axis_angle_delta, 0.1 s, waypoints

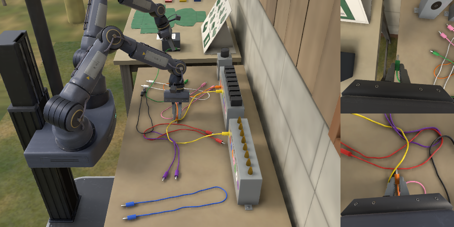R 457 54 816, -2 -34 -94, -100 6 0, 12. L 434 553 920, 34 0 -94, 0 -100 0, 12. Base. Camera 504 -1188 1741, -5 81 -59, 100 3 -4

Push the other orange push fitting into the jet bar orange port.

right position: 0.0 1.0 1.0; rotation: 0.32 0.92 -0.20 0.1; gripper: 0.0
left position: 0.0 0.0 0.0; gripper: 0.0
base: 0.0 0.0 0.0
